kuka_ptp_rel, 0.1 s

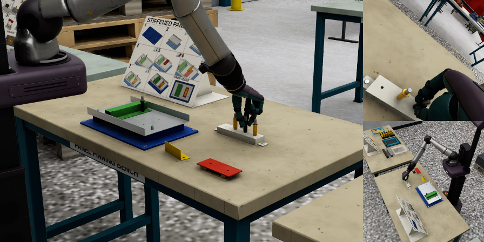R joints 45 71 37 89 71 -7 -122, 624 -116 55, 0 0 -100, 98 19 1, 5, tips 15 36 125, 24 55 126, 6 58 125, -10 40 64, -21 39 58. Torso joints 851. Camera -415 -1499 653, 48 81 -32, 86 -51 -2

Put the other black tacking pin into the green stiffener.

PTP_REL {A1 -1.10, A2 -1.61, A3 -1.62, A4 0.38, A5 2.06, A6 1.25, A7 -0.30}
GRIP(2.0)
